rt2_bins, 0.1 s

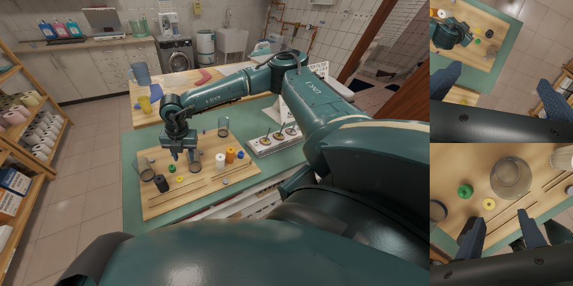R 436 -141 141, 0 0 -100, -59 -81 0, 46. L 416 29 570, 0 0 -100, 0 100 0, 110. Base. Head -34 46. Camera 96 -45 562, 57 -39 -72, -57 -82 0

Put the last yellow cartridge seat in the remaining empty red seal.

0 129 136 115 128 128 122 147 128 128 128 128 128 128 0 128 128 128 128 128
